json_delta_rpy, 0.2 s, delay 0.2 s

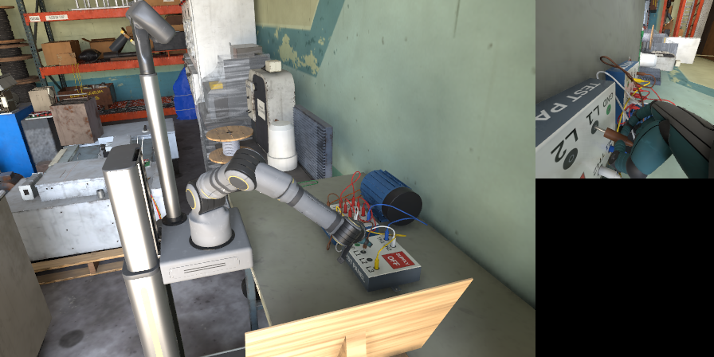R 533 -163 91, 74 4 -67, -1 100 5, 2, tips 16 28 90, 17 47 92, 5 38 52. Base. Camera 39 -1062 764, 18 89 -41, 97 -23 -6

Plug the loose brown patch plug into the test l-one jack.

{"arm": {"position": {"x": -3.8, "y": -1.1, "z": -0.4}, "grip": 0.00, "thumb": {"thumb_x": 1.0, "thumb_y": 1.1, "thumb_z": -0.5}, "index": {"index_x": 0.6, "index_y": -0.9, "index_z": -0.9}}}
